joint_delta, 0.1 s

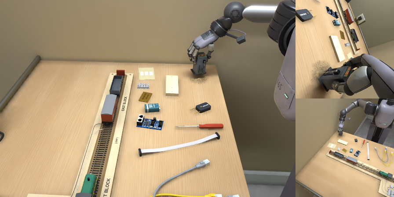R joints 101 144 73 133 -92 -51 -35, 245 -411 70, 6 -16 -98, 95 31 0, 33, tips 14 14 104, 18 59 105, 3 59 105, -11 58 102. Torso joints 678. Camera 406 530 581, 3 -81 -59, -100 -3 0

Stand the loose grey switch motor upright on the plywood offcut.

R500461530491575463420485t500517497i500491498m500496498r500497499
